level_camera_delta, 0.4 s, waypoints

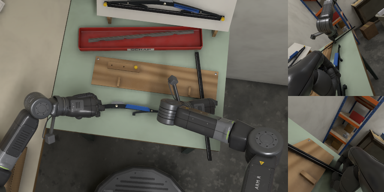R 222 1270 273, 19 96 18, 98 -21 5, 2, tips 17 34 106, 19 57 108, 7 44 65, -10 42 59, -21 41 53. L -154 1204 227, 29 96 3, -95 29 -11, 0, tips 21 -44 80, 17 -48 125, 6 -43 74, -10 -41 66, -23 -38 60. Base. Camera 1272, 0 97 24, 100 0 0

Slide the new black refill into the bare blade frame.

R500500500500500500501t500498500i500501500m500500500r500500500l500500500 L500500500t500499500i500500500m500500500r500500500l500500501 B500500500
